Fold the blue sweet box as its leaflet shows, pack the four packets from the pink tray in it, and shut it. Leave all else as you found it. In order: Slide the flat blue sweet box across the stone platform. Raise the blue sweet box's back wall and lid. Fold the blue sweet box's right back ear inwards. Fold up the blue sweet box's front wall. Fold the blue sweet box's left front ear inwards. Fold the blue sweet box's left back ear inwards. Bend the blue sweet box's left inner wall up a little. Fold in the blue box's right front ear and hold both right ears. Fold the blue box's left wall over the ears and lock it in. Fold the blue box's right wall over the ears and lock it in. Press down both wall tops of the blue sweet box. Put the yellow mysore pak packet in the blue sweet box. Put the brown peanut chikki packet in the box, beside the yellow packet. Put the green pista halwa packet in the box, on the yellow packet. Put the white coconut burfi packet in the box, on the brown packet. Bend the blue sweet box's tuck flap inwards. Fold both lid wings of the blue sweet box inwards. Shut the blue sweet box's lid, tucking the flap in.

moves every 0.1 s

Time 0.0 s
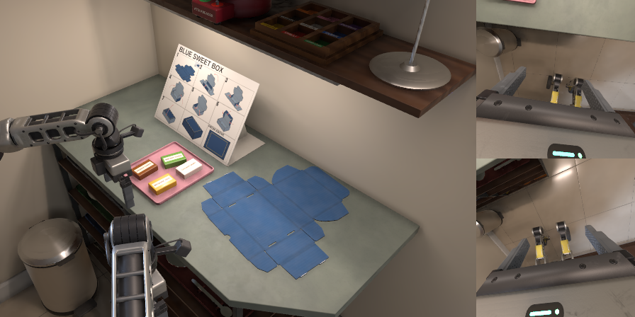C539 R457695374500600500561500420110e466652303 L426693454500600500561500421110e355652446

hold
R500498500 L500498500
R500492500e500492500 L500492500e500492500
R500484500e500483500 L500484500e500483500
R500477500e500478500 L500477500e500478500
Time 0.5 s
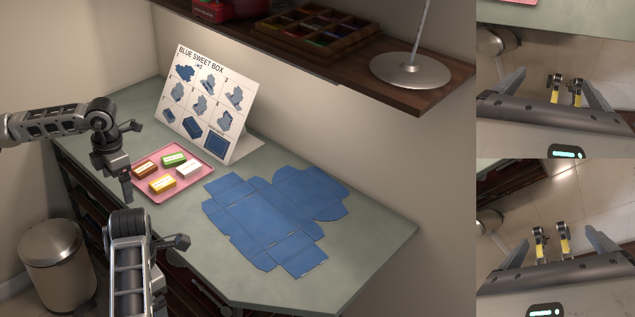C539 R457690374500600500561500420110e466649303 L426688454500600500561500421110e355648446

R500473500e499477501 L500473500e501477499
R500475500e499478501 L500475500e501478499
R500479500e500479500 L500479500e500479500
R500480500e500479500 L500480500e500479500
R500479500e500479500 L500479500e500479500
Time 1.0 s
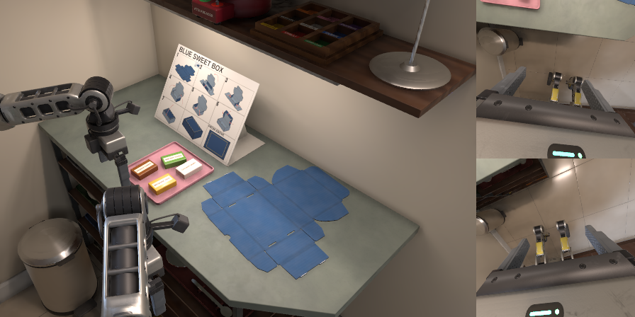C539 R457678374500600500561500420110e466637303 L426676454500600500561500421110e356637446

R500480500e500479500 L500479500e500479500
R500480500e500479500 L500480500e500479500
R500481500e501480500 L500482500e500480501
R500486500e502482499 L500487500e499482502
R500494500 L500494500
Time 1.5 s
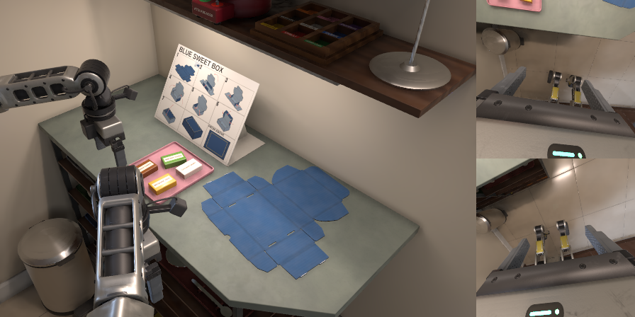C539 R457669374500600500561500420110e466626303 L426667454500600500561500421110e355626446

hold
hold
hold
hold
hold
B502500506
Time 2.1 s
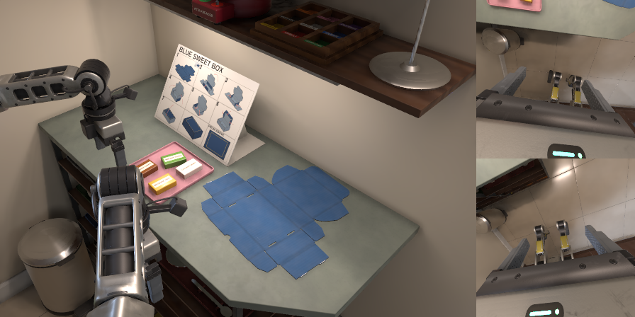C539 R457669374500600500561500420110e466626303 L426667454500600500561500421110e355625446

B505500517
B509500529
B512501541
R500500501 L499500501 B515501551
B518501560
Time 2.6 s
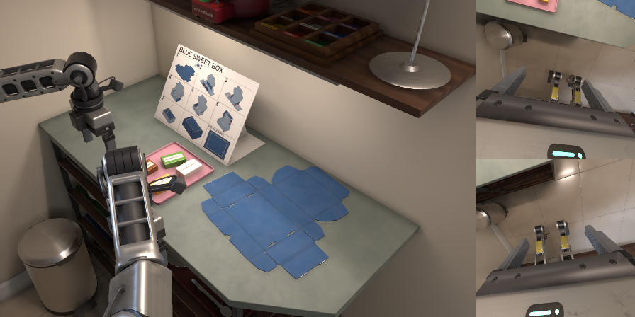C539 R456669388500600500569500428110e473626319 L415667464500600500570500428110e346625448

R499500501 B521501568
B522501574
B523501577
L499500500 B524502579
B524502579
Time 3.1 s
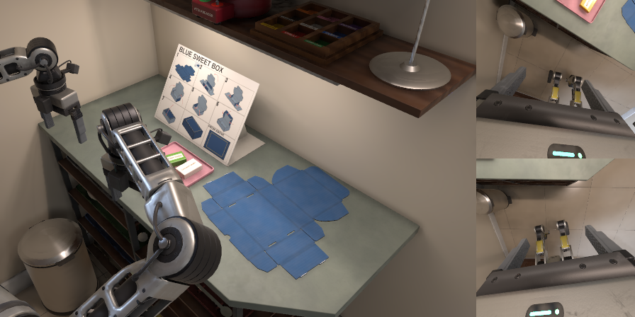C539 R447669420500600500586500449110e482626358 L388667482500600500586500450110e325625448

B523502577
B522502573
B520501567
B518501560
B515501551
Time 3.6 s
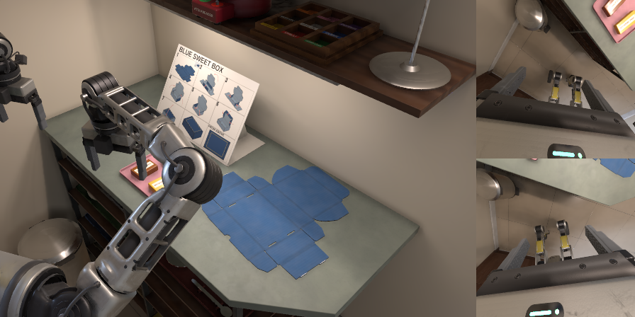C539 R431669447500600500596500473110e481626396 L357667492500600500597500474110e306625443

B512501540
L501500500 B508500529
R501500499 B505500517
R502500499 L502499500 B502500504
B503500490
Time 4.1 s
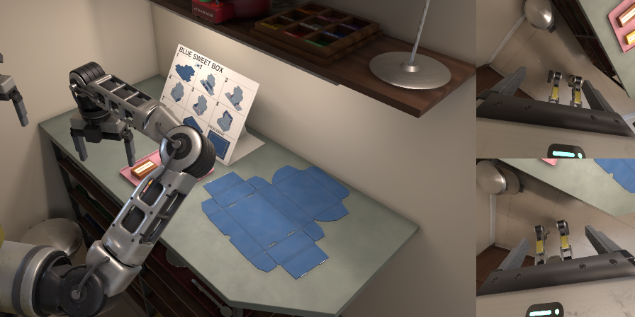C539 R423669455500600500598500483110e478626410 L346667493500600500599500483110e300625440

B507500476
B513499463
L501501501 B517499452
R501500500 B521499442
L502500500 B523499433
